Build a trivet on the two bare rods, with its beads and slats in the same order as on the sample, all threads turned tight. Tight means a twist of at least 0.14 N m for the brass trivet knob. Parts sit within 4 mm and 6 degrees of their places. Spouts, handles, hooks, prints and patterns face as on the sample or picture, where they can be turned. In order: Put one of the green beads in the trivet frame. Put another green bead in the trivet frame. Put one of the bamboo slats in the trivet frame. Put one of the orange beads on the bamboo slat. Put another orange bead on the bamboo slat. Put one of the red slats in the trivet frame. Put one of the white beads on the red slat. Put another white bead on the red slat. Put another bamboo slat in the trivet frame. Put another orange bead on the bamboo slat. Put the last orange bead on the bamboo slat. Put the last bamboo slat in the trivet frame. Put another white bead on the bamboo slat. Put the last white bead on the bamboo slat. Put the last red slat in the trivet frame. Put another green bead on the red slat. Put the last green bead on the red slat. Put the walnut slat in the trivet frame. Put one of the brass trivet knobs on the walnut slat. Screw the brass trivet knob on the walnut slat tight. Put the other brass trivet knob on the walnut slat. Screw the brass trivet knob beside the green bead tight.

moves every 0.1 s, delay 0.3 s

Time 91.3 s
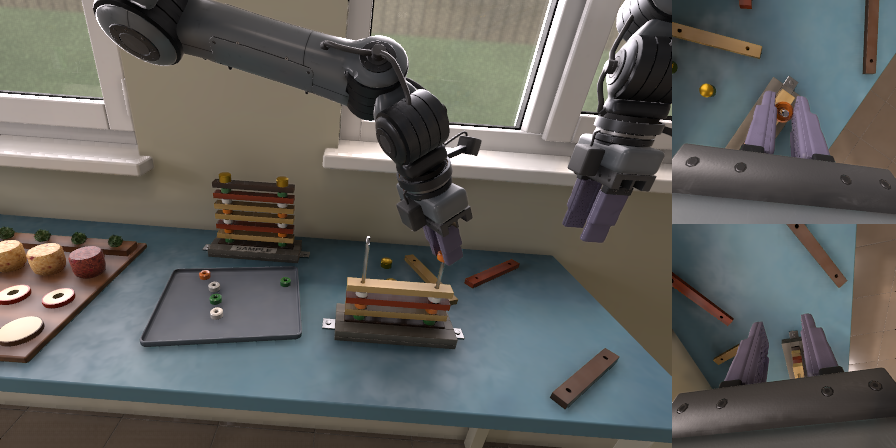C527 R594553362500600500496500400036e659450354 L548569364543589517539499408020e443492373

L500512500
L500507500500500500510
hold
hold
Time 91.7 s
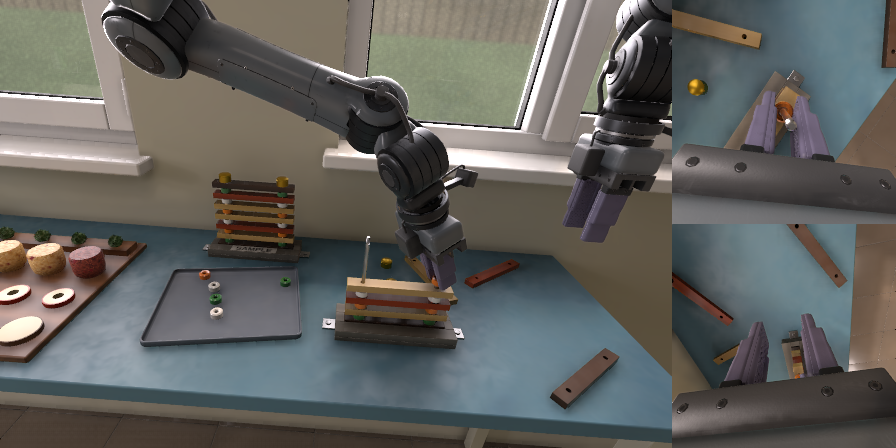C527 R594553362500600500496500400036e659450354 L548579364540590517539500408020e446496371

hold
hold
hold
R494507506500506500500 L500488500
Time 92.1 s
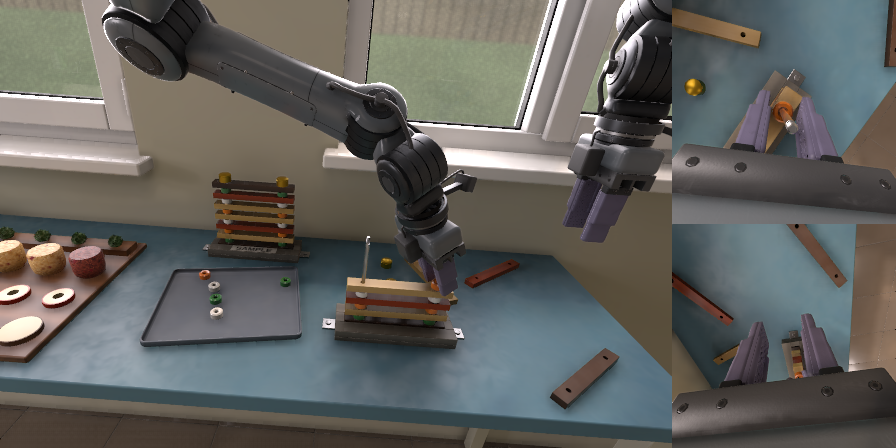C527 R594553362500600500496500400036e659450354 L548580364540590517539500408030e446497371

R487514513500512500500 L500474500
R481519519500515500500 L499461501
R480522521500516500500 L499455501
R480523521500517500500 L494459502500499500500
R479522521501518500500 L485468503500498500500
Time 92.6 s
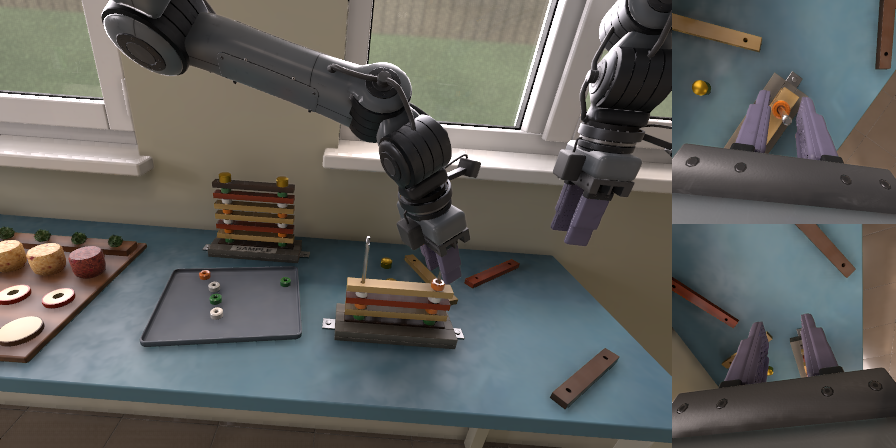C527 R590557365500600500484500401036e656452357 L548573364540590517539500408030e446495372

R479522521501518500500 L469480507500494500500
R479523521500518501500 L456490511500489500500
R479523521500518501500e476515512 L450497513500486500500
R480522521500517500500 L449503513499486500500
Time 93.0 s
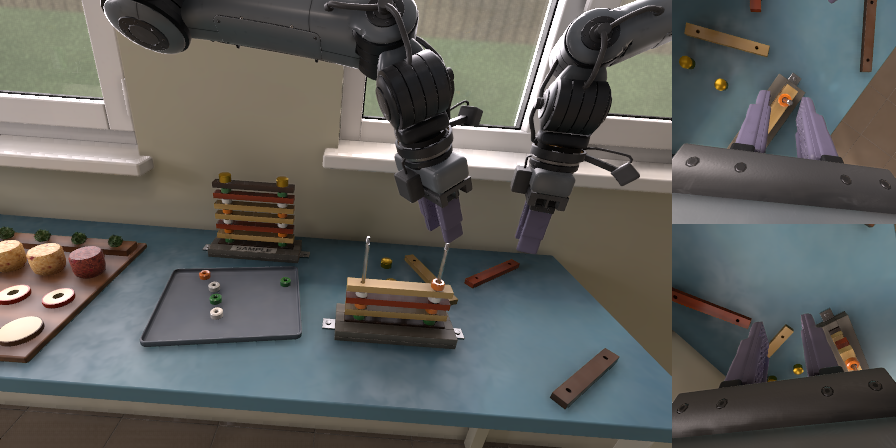C527 R582567375501600500459500409036e646459366 L543556365540590518541500409030e444489376

R480522521501517500500 L449508513499487500500
R480523521501518500500 L450512512500487500500
R480523521500518500500 L451516511500486500500e461488465
R480522521500517500500 L453519512500486500500e467488467
